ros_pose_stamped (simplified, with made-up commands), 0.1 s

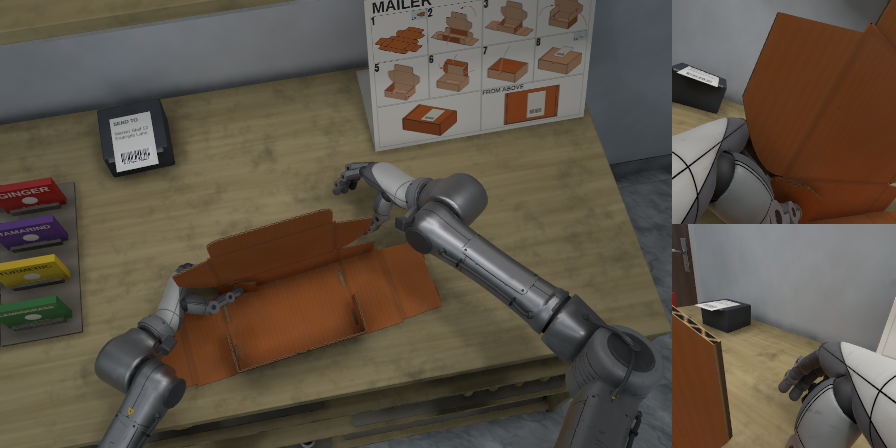R 728 -213 58, -2 51 -86, 96 26 13, 69, tips 12 8 134, 25 93 135, 7 93 135, -11 94 132. L 639 19 44, 10 -89 -45, -99 -4 -14, 2, tips 16 -34 133, 24 -52 135, 3 -51 135, -11 -51 129. Base. Camera 162 -68 1298, 40 -8 -91, -20 -98 0
right_pose: {position: {x: 0.7281, y: -0.2125, z: 0.0577}, orientation: {x: -0.572, y: -0.777, z: -0.204, w: 0.166}}
right_gripper: {position: 0.0688}
right_thumb: {thumb_x: 0.0117, thumb_y: 0.0082, thumb_z: 0.1337}
right_index: {index_x: 0.0246, index_y: 0.0935, index_z: 0.1351}
right_middle: {middle_x: 0.0066, middle_y: 0.0931, middle_z: 0.1351}
right_ring: {ring_x: -0.0112, ring_y: 0.0941, ring_z: 0.1316}
left_pose: {position: {x: 0.6386, y: 0.0193, z: 0.0437}, orientation: {x: 0.589, y: -0.617, z: 0.416, w: 0.316}}
left_gripper: {position: 0.0016}
left_thumb: {thumb_x: 0.0159, thumb_y: -0.0338, thumb_z: 0.1327}
left_index: {index_x: 0.0238, index_y: -0.0522, index_z: 0.1351}
left_middle: {middle_x: 0.0034, middle_y: -0.0510, middle_z: 0.1352}
left_ring: {ring_x: -0.0114, ring_y: -0.0509, ring_z: 0.1291}
base: {forward: 0.0000, left: 0.0000, turn_left: 0.000}

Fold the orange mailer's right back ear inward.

right_pose: {position: {x: 0.7151, y: -0.2082, z: 0.0523}, orientation: {x: -0.567, y: -0.779, z: -0.208, w: 0.167}}
right_gripper: {position: 0.0691}
right_thumb: {thumb_x: 0.0113, thumb_y: 0.0085, thumb_z: 0.1337}
right_index: {index_x: 0.0246, index_y: 0.0939, index_z: 0.1351}
right_middle: {middle_x: 0.0066, middle_y: 0.0933, middle_z: 0.1350}
right_ring: {ring_x: -0.0111, ring_y: 0.0943, ring_z: 0.1316}
left_pose: {position: {x: 0.6378, y: 0.0175, z: 0.0329}, orientation: {x: 0.591, y: -0.619, z: 0.411, w: 0.315}}
left_gripper: {position: 0.0000}
left_thumb: {thumb_x: 0.0189, thumb_y: -0.0625, thumb_z: 0.1217}
left_index: {index_x: 0.0200, index_y: -0.0336, index_z: 0.1268}
left_middle: {middle_x: 0.0053, middle_y: -0.0415, middle_z: 0.1302}
left_ring: {ring_x: -0.0113, ring_y: -0.0507, ring_z: 0.1288}
base: {forward: -0.0001, left: 0.0000, turn_left: 0.000}
